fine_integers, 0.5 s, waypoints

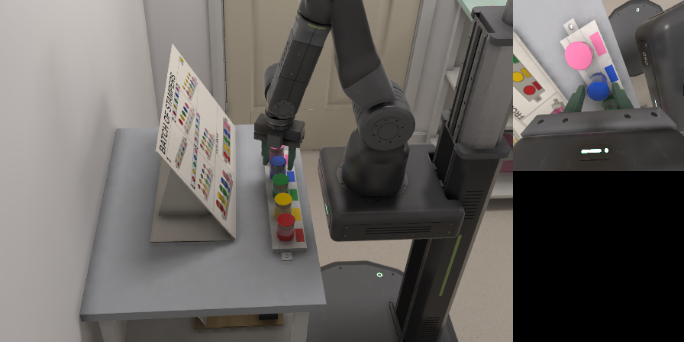R 278 -67 66, 0 0 -100, -93 36 0, 51. Base. Camera 385 1047 1013, -4 -75 -66, -100 5 0
27777,-6682,6578,-17780,25875,24,5110,0,0,0

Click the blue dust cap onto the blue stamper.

29396,-5354,15644,-11255,29286,-23,7010,-7,15,0
